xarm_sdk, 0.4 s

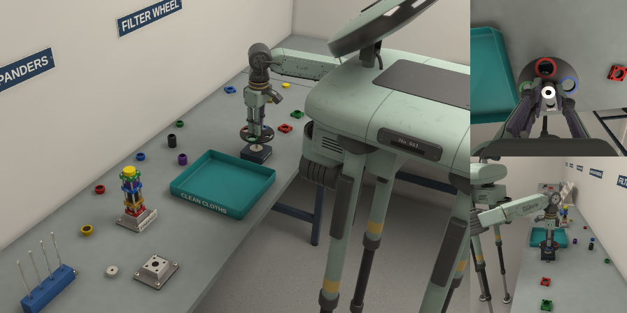R 553 -155 109, 0 -1 -100, 2 -100 1, 23. Base. Camera -209 978 899, 50 -66 -55, -80 -60 0
arm.set_servo_cartesian([553.0, -155.2, 108.6, 179.5, -0.3, 1.1])
arm.set_gripper_position(166)
base.move(0.0, 0.0, 0.0)

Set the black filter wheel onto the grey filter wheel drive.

arm.set_servo_cartesian([547.9, -147.0, 82.3, 179.9, 0.0, 1.1])
arm.set_gripper_position(96)
base.move(-0.1, 0.0, 0.0)
